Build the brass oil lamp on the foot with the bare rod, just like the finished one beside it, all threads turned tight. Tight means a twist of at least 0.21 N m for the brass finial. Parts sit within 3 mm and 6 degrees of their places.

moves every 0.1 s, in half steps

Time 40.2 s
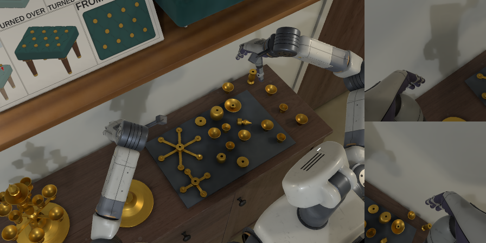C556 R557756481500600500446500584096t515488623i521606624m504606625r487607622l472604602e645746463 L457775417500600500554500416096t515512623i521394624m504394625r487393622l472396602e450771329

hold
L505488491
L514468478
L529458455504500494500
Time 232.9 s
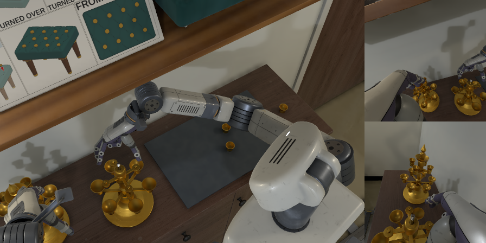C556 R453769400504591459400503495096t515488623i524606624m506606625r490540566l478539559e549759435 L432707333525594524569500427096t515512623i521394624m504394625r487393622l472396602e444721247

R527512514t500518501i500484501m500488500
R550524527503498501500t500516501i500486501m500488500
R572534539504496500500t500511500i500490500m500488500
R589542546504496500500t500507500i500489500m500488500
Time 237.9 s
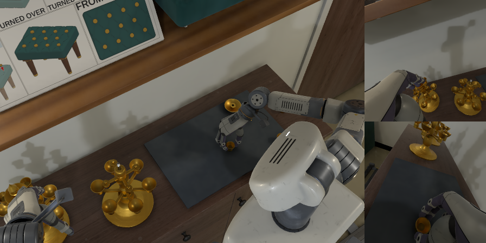C556 R546828448505598478403500478025t515525624i524565626m506565625r490540566l479539559e639763435 L432707333525594524569500427096t515512623i521394624m504394625r487393622l472396602e444721247

Rt501513497i499495498m500496498r500500497l501500497
R500494500m500495498r500500497l501500497
R500482500t500511497i499493498m500493498r500500497l501500497
R495462498r500500497
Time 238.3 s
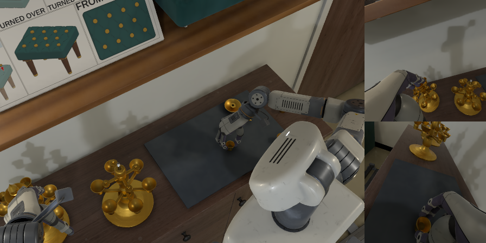C556 R546826448505598478403500478023t515527624i524564625m506565625r490540562l479539556e639762435 L432707333525594524569500427096t515512623i521394624m504394625r487393622l472396602e444721247

R485446496500502500500r500500497l500500498
R461438488500506500500m500494498r500500497l500500498
R432438479500508500500
R408442471500510500500i500495499r500501497l500501498
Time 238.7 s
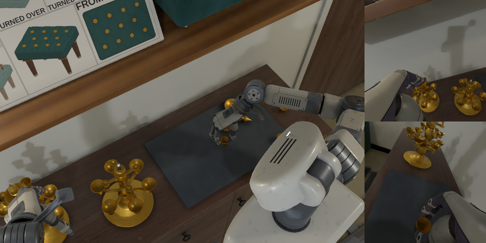C556 R537814445504598478402500481023t515526624i523564625m507564625r490540559l479539553e637761437 L432707333525594524569500427096t515512623i521394624m504394625r487393622l472396602e444721247

R398446467500512500500
R397448465500512500500
R398446467500512500500r500501499l500501499
R396444468500514500500
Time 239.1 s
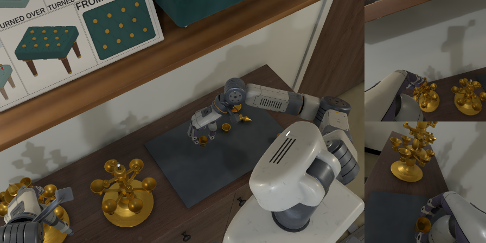C556 R517804439502598478401500489022t515527624i524563625m507564625r490541557l478541552e622767441 L432707333525594523569500427096t515512623i521394624m504394625r487393622l472396602e444721247

R398446467500514500500
R395446466500512500500r499501499l500501499
R398448467500512500500
R398446467501512502500
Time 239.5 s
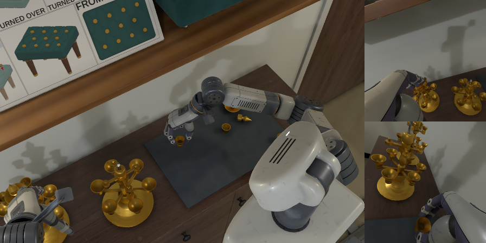C556 R497793432501597477400500498022t515527624i524563625m507564625r490542556l478542551e601770444 L432707333525594523569500427096t515512623i521394624m504394625r487393622l472396602e444721247

R398446467501512502500
R397444465501512502500
R398448467500514500500e390476497
R397446465500514500500
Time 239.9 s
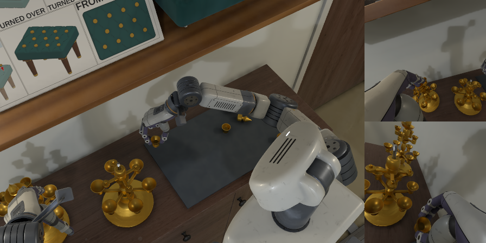C556 R476783426498597478400500507022t515527624i524563625m507564625r490542556l478542551e580768444 L432707333525594523569500427096t515512623i521394624m504394625r487393622l472396602e444721247

R397446465500512500500
R400446461500512500500
R401448459501512502500
R401450454501512502500
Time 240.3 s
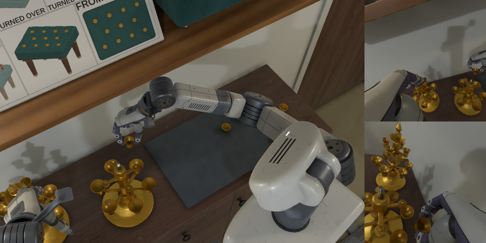C556 R456773418497597478401500515022t515527624i524563625m507564625r490542556l478542551e558761440 L432707333525594523569500427096t515512623i521394624m504394625r487393622l472396602e444721247

R402452452501512502500
R413458444500514500500
R432470433500514500500
R461488419501512502500
